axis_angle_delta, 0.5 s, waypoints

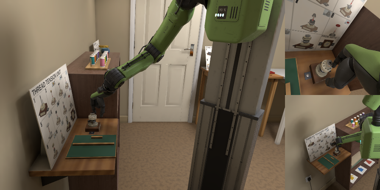R 295 -481 90, 0 -1 -100, 2 -100 1, 20, tips 15 24 124, 14 74 125, 6 43 74, -10 40 66. Base. Camera 849 270 516, -72 -61 -34, -66 75 4

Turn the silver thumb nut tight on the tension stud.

position: 2.1 1.1 0.0; rotation: 0.96 -0.21 0.18 1.6; gripper: 1.7; thumb: 0.0 0.0 0.0; index: 0.2 -0.6 0.0; middle: 0.0 0.0 0.0; ring: 0.0 0.0 0.0
base: 0.0 0.0 0.0
